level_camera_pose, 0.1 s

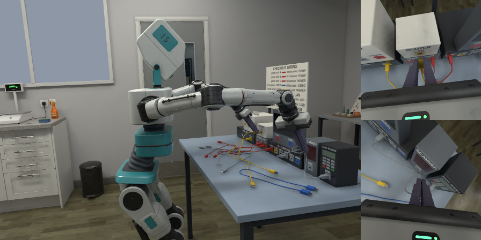R 517 312 1035, 43 89 15, 67 -21 -71, 3. L 453 322 1515, 58 81 10, 18 -1 -98, 15. Base. Camera 444, -1 15 99, 100 5 0
R629578509543589515567479429003 L613581629558581510518499402015 B500500500

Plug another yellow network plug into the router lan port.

R629578509543589515567479429000 L614581629558581510518499402000
